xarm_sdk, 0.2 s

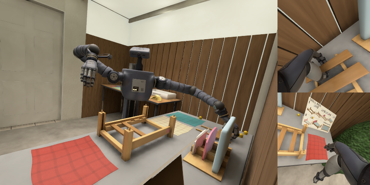R 443 -360 293, 0 0 -100, 100 0 0, 96, tips 15 -12 123, 21 106 124, 4 106 125, -13 107 122, -28 104 102. L 554 591 23, 0 0 -100, -85 -53 0, 25, tips 15 -26 125, 24 -65 126, 6 -66 125, -10 -40 59, -21 -39 54. Base. Camera 1195 -282 390, -95 26 -16, 24 96 13
right.set_servo_cartesian([443.0, -360.3, 292.9, 180.0, 0.0, 90.0])
right.set_gripper_position(850)
right.move_thumb(14.9, -12.0, 123.1)
right.move_index(21.1, 105.6, 124.2)
right.move_middle(3.9, 106.3, 125.3)
right.move_ring(-12.5, 106.7, 121.6)
right.move_little(-28.2, 104.4, 102.2)
left.set_servo_cartesian([554.3, 591.5, 22.5, 179.9, 0.2, -58.3])
left.set_gripper_position(222)
left.move_thumb(14.9, -25.8, 124.6)
left.move_index(23.7, -65.5, 125.8)
left.move_middle(6.5, -66.3, 125.0)
left.move_ring(-9.5, -39.8, 59.4)
left.move_little(-21.0, -39.0, 53.7)
base.move(0.0, 0.0, 0.0)

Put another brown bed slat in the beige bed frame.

right.set_servo_cartesian([443.0, -360.4, 292.8, 180.0, 0.0, 90.0])
left.set_servo_cartesian([554.3, 591.5, 30.0, 179.9, 0.2, -58.3])
left.set_gripper_position(93)
left.move_thumb(16.8, -41.6, 120.5)
left.move_index(22.7, -56.4, 123.4)
left.move_middle(6.1, -60.3, 123.0)
left.move_ring(-9.6, -40.4, 57.7)
left.move_little(-20.8, -39.5, 52.7)
